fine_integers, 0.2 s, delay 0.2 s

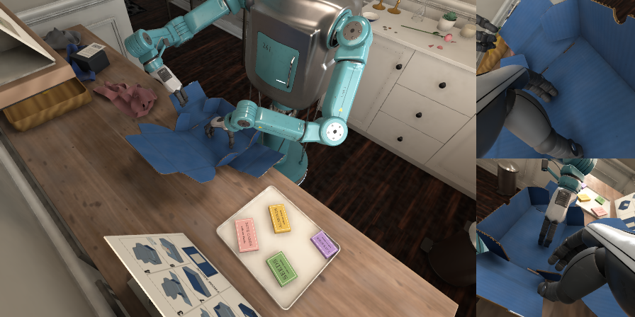R 503 -148 932, -25 -7 -97, 9 99 -9, 31, tips 15 24 124, 21 70 125, 4 70 125. L 467 31 816, 7 0 -100, -14 99 -1, 81, tips 15 3 124, 21 -94 125, 4 -94 125. Base. Camera 910 531 1575, -45 -41 -80, -70 71 3
50286,-14841,93206,-1480,-28903,1148,3130,1514,2383,12445,2120,7003,12542,423,7022,12543,46730,3127,81621,-2151,30596,-96,8149,1461,275,12371,2119,-9395,12489,369,-9354,12498,0,0,0

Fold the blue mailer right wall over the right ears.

52803,-12512,88875,-861,-27135,2108,2780,1508,2459,12439,2120,6803,12542,423,6822,12543,46729,3312,80685,-2194,30644,-75,7788,1474,-146,12453,2075,-9382,12501,374,-9360,12513,-1,0,0
